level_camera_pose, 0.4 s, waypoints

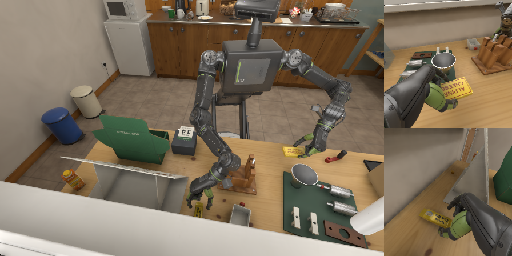R 15 701 262, -4 88 -47, -100 0 7, 35, tips 15 12 124, 15 81 125, 7 44 74, -10 40 66, -21 39 60. L 488 661 495, -54 84 5, 9 0 100, 34, tips 16 -13 125, 16 -78 125, 6 -45 62, -10 -43 56, -22 -42 51. Base. Camera 756, -1 71 70, 100 2 0
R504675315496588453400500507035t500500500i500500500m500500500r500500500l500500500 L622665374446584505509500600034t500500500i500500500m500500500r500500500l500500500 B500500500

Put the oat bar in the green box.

R502682313494588453401499511035l501500500 L622665374446584505509500600018t501487499i501512498r500501500
